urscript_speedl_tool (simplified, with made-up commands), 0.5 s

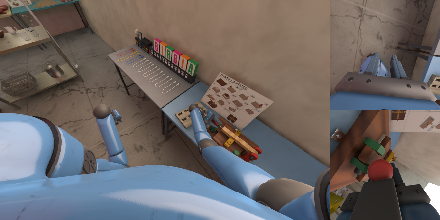R 394 749 351, 84 39 -37, 53 -71 46, 32. L -323 673 332, -8 97 22, 78 -8 62, 34. Base. Camera 870, 0 84 54, 100 0 0

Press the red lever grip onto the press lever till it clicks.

right: speedl(in_tool([-0.015, 0.000, 0.021, 0.00, 0.00, 0.00]), a=5)
right: rq_move(254)
left: speedl(in_tool([0.000, 0.000, 0.000, 0.00, 0.00, 0.00]), a=5)
left: rq_move(162)
set_base([0.000, 0.000, 0.000])
